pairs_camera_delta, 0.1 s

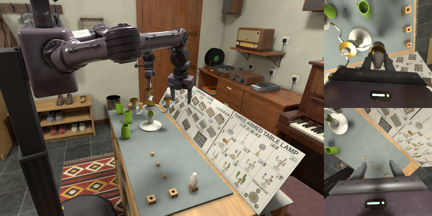R 91 -40 930, 8 81 58, 91 18 -38, 68. L -94 -158 1417, -2 91 41, 1 -41 91, 33. Base. Camera 714, 1 -91 -41

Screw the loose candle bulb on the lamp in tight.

R: position x=+0 y=+0 z=+0 | L: position x=-1 y=+0 z=+0 rotation rx=-0.6 ry=+2.3 rz=+1.0 grip=-33 | base forward=+0 left=+0 turn_left=+0.0
